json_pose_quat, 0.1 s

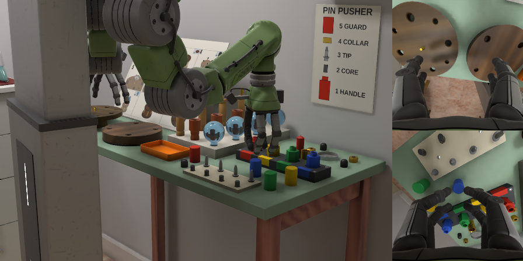R 358 -98 76, 1 0 -100, 24 97 1, 22, tips 18 -19 147, 18 19 147, -18 19 147, -18 -20 147. L 196 494 109, 0 0 -100, 34 -94 0, 126, tips 18 74 147, 18 -74 147, -18 -74 147, -18 74 147. Base. Camera -422 -1125 448, 49 84 -25, 86 -50 0
{"right": {"position": [0.358, -0.098, 0.076], "rotation": [0.004, 0.120, 0.993, 0.003], "gripper": 0.022, "thumb": [0.018, -0.019, 0.147], "index": [0.018, 0.019, 0.147], "middle": [-0.018, 0.019, 0.147], "ring": [-0.018, -0.020, 0.147]}, "left": {"position": [0.196, 0.494, 0.109], "rotation": [0.000, -0.985, -0.174, 0.000], "gripper": 0.126, "thumb": [0.018, 0.074, 0.147], "index": [0.018, -0.074, 0.147], "middle": [-0.018, -0.074, 0.147], "ring": [-0.018, 0.074, 0.147]}, "base": [0.000, 0.000, 0.000]}

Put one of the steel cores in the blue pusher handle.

{"right": {"position": [0.311, -0.133, 0.067], "rotation": [-0.001, 0.291, 0.957, 0.000], "gripper": 0.001, "thumb": [0.018, -0.013, 0.144], "index": [0.018, 0.009, 0.143], "middle": [-0.018, 0.010, 0.143], "ring": [-0.018, -0.011, 0.143]}, "left": {"rotation": [0.001, -0.985, -0.174, 0.000]}}
